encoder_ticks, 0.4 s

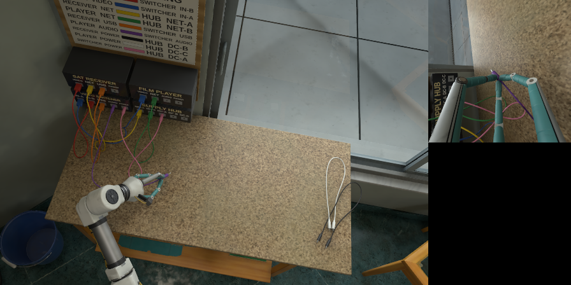R joints 21 -2 -33 96 -34 -96 -105, 636 -159 137, 56 -44 -70, -39 60 -70, 6, tips 0 -13 200, 7 2 199, -7 2 199. Torso joints 448. Base. Camera 179 -307 1419, 45 -3 -89, 11 -99 8
2282,2026,1677,3138,1664,959,857,6,0,-13,200,7,2,199,-7,2,199,448,0,0,2048

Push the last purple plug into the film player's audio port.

2296,2083,1738,3300,1850,1021,711,2,0,-13,199,-5,0,195,5,0,195,448,0,0,2048
